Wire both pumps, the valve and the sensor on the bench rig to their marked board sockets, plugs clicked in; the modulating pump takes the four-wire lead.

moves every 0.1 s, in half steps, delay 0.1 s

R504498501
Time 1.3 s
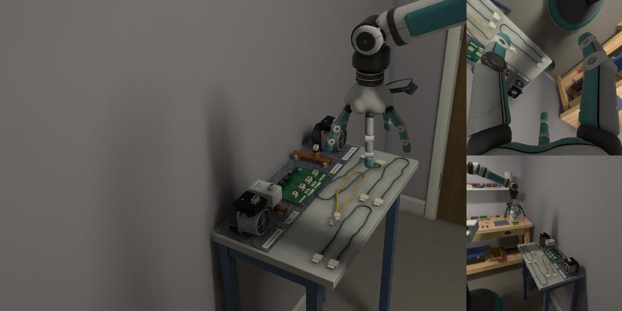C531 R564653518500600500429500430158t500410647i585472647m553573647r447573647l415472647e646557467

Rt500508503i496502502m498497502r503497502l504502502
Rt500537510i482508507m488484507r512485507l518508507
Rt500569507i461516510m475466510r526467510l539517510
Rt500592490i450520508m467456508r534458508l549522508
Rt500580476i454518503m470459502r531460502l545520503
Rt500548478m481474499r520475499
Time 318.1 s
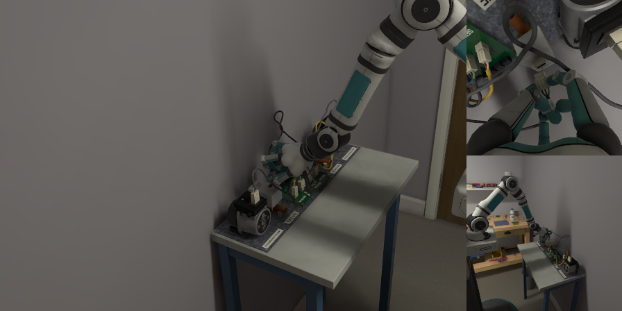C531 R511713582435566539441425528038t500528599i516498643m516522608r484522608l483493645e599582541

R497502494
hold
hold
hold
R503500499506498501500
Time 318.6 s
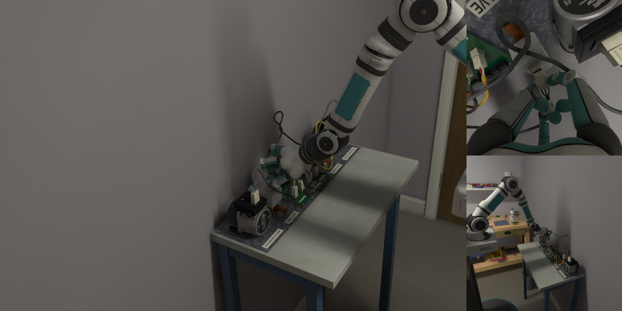C531 R510714580434566537441425529038t500528600i516498643m516522608r484522608l483493645e598583541

R504502497511496501500
R504502497507498499500
hold
hold
hold
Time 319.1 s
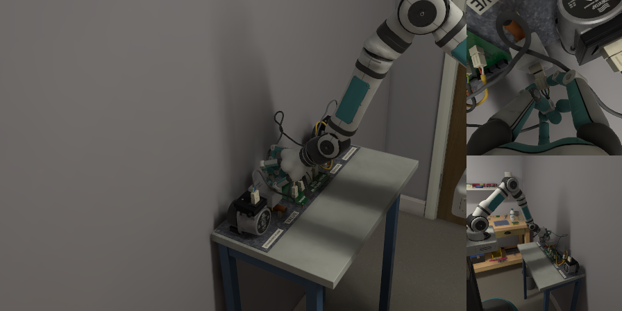C531 R510714580434564539441423524038t500528599i516498643m516522608r484522608l483493645e597584541

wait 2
R502500501
R502502501501500498500
R502502501
hold
R501500503
R501500507
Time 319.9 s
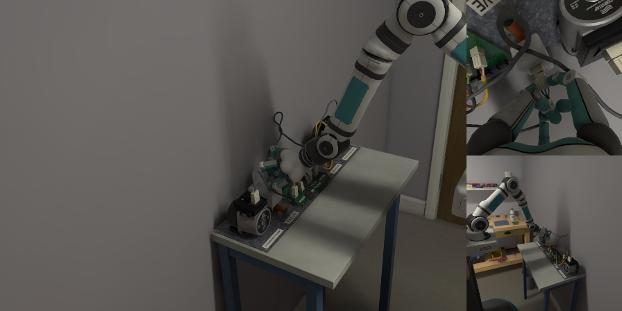C531 R510715580434564540440424524038t500528600i516498643m516522608r484522608l483493645e597584541

R501500507
R501500507502500501500
R501500503505502503500
R503502499509502505500
R506504494514500508500
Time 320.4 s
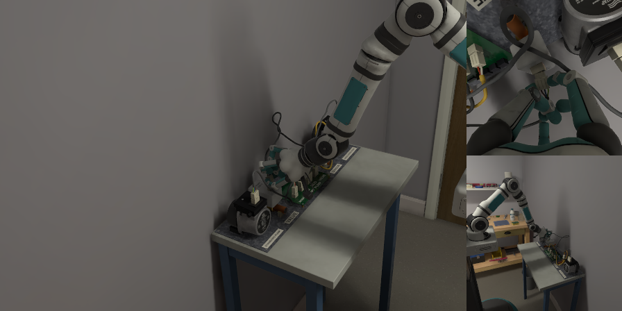C531 R509716581434563541441423523038t500528599i516499643m516522608r484522608l483492644e596586541

R508506491519500511500
R509506489522502510500
R508508491520502509500
R505506496513500505500
hold
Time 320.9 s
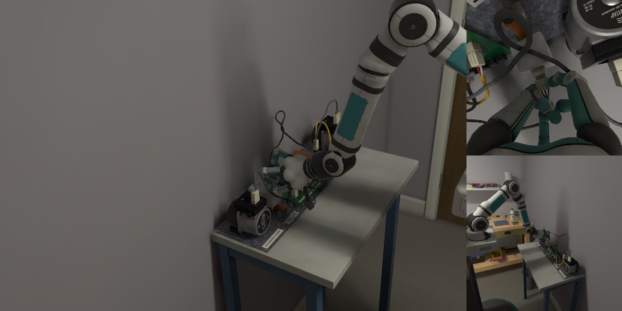C531 R510717579430550551448415510038t500528600i516500643m516522608r484522608l482494645e591590538

hold
hold
hold
hold
hold
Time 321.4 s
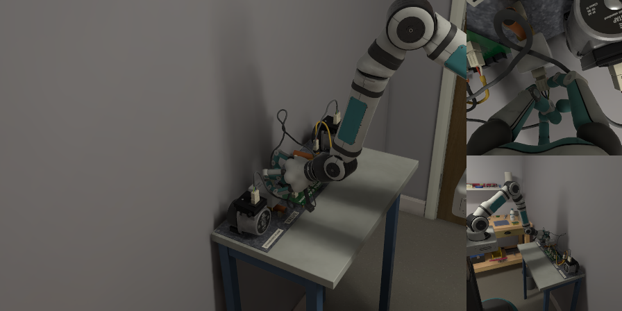C531 R511717579430548552448415508038t500528599i515501642m516522608r484522608l482495645e590591538

R501506498
R502512497
R504516497
R504518497
hold
hold
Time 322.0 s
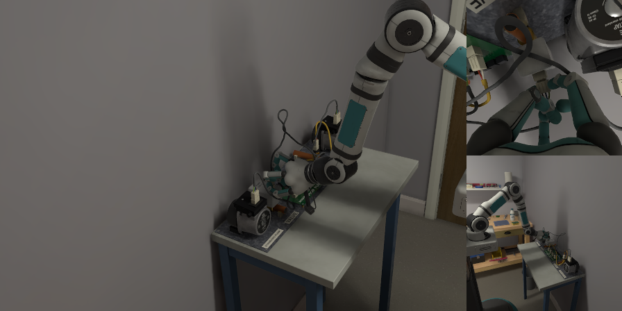C531 R511719579429548552448415508038t500528600i514504641m516522608r484522608l481498644e589593538

R502502501
R502496501
R500496500
R500496500
hold
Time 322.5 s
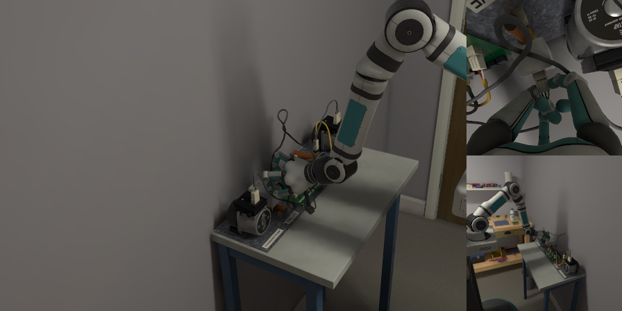C531 R511718579430548552448415508038t500528599i514502642m516522608r484522608l481496644e589592538

hold
hold
R503506499
R503510499
R503514499
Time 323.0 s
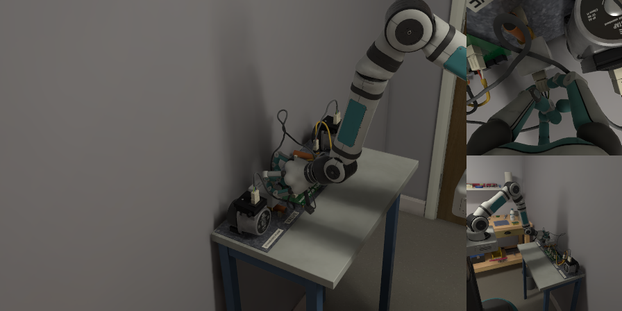C531 R511718579430548552448415508038t500528599i514502642m516522608r484522608l481496644e589592538

R501516498
R501516498
hold
hold
hold
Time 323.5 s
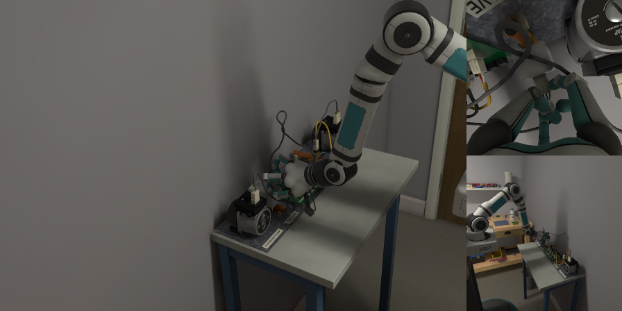C531 R510720579429548553449415508038t500528599i514504641m516522608r484522608l481499644e588594538

R504504500
R502500501
R502498501
R502496501
hold
